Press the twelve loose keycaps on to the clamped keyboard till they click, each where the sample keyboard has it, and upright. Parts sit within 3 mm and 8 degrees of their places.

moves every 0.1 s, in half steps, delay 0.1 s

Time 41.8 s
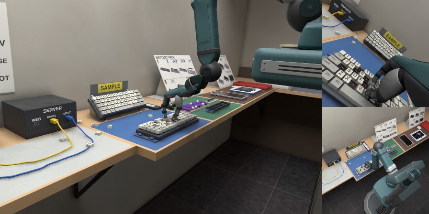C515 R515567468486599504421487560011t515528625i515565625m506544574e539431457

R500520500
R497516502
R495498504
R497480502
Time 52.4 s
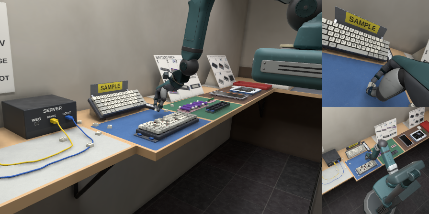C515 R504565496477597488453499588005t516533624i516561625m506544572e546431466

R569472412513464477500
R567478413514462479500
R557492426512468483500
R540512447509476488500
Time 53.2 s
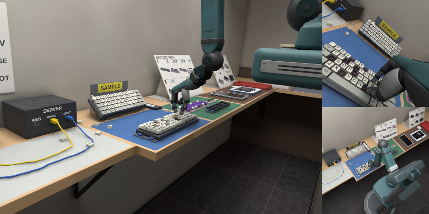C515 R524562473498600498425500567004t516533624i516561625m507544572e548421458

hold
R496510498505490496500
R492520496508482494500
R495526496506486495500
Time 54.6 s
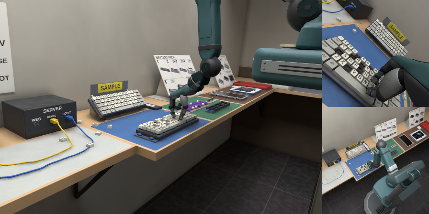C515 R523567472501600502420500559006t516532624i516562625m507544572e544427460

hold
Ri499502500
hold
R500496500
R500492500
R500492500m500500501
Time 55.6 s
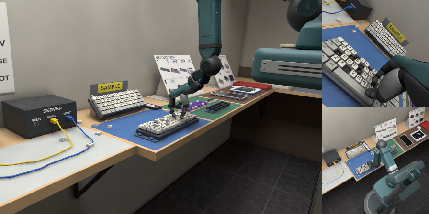C515 R523566472501600502420500559010t515530624i515565625m507544573e545425459

R490494513512500516500
R490496513512502516500
R492502509509502511500
R496508505505500506500
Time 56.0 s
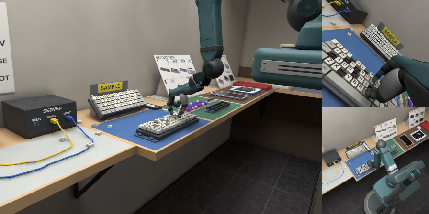C515 R521565475492599509421488560010t515529624i515565625m507544574e544428460

R498514501
R500518500
R500520500
R498520501
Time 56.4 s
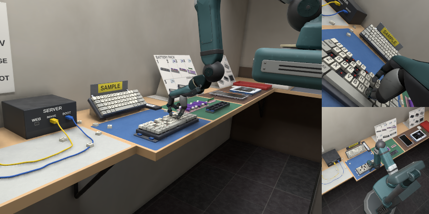C515 R520567475491599510421486559009t515531623i515565625m507544574e542431462

R497516502t499497502
R498496504t499496502
R498480504
R501480502
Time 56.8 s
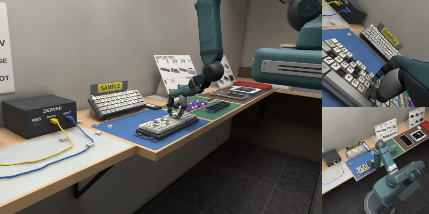C515 R520566475491599510421487559011t515529625i515565625m507544574e543431461

Rt501500500
R500498500
hold
hold
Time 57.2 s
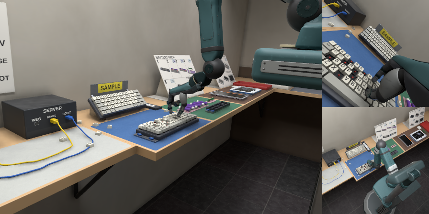C515 R520564475491599510421486559011t515528625i515565625m507544574e544428461

hold
R503488518490508493500t500497500i500503500
R506478538481518489500
R517480568476536495500
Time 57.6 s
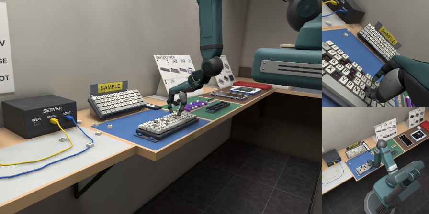C515 R521563477494600506423492563013t515527625i515567625m507544574e545426460

R526492593476550505500
R532502611481558515500
R538510615486560521500
R539514614490556523500
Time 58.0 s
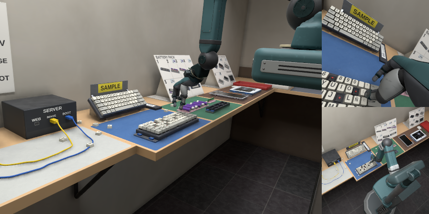C515 R525562496487599493452500587016t515525625i515568626m507544574e555422467

R540518611494552522500
R536526596496544521500
R530534578498534517500
R521540550500520510500
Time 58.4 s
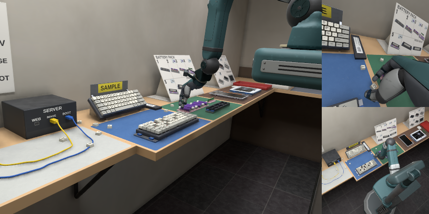C515 R531566518470595495485501599016t515525625i515568626m507544574e562429478

R513542523501510504500
R507540510
R505534504
R503520500
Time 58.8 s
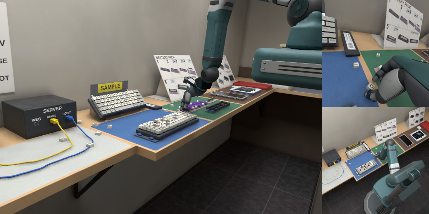C515 R533575523466594497492501600016t515525625i515568626m507544574e563438484

hold
Rt500500499
hold
Rt499506500i500494500
R500500503500496497500t499505500
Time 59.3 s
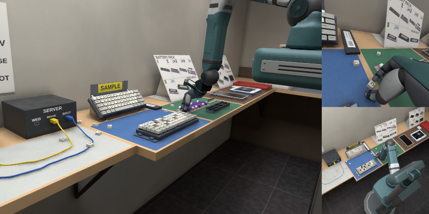C515 R533576523466594497492500600016t515525624i515568625m507544574e563441484

R500500503502492493500t500504500
Rt500505500i501494500
Ri501494500
Rt500505500i501494500
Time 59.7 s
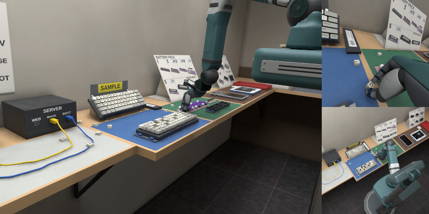C515 R533576523469595497489500599007t516531625i516561626m507544574e563441484

Rt499502499i500497499
Rt500502499m500500499
R497498500m500500498
R486482491500496500500i500499499
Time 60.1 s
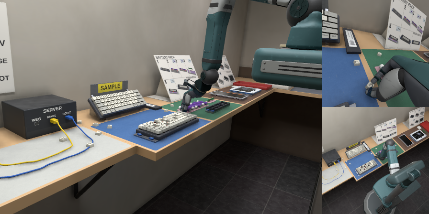C515 R533576523469595497489500599006t515531625i516559626m507544574e563440484

R473470481500492500500
R471492479500492500500
R477522483500492497500
R484524492501484489500
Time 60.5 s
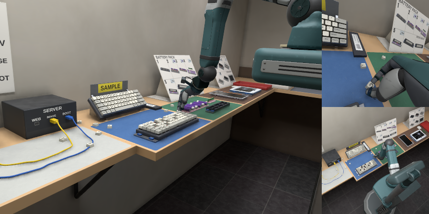C515 R528574519470595495484500599006t515531624i516560625m507544572e560438482

R490510497504474479500
R493500498510460470500
R493500498514450466500
R493500498519444465500
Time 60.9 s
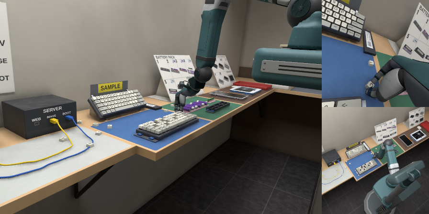C515 R527576519488599495461500592006t516531624i516560625m507544572e558439481

R492500496522442466500
R492502493526442468500
R495502494530444470500
R498504491532446473500
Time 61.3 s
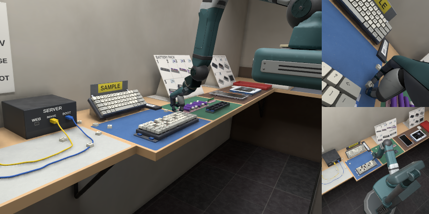C515 R527576519511598513426499567006t516531624i516560625m507544572e556438479

R498504491537446476500
R500506490543450477500
R500506490544456482500
R501506492537466486500
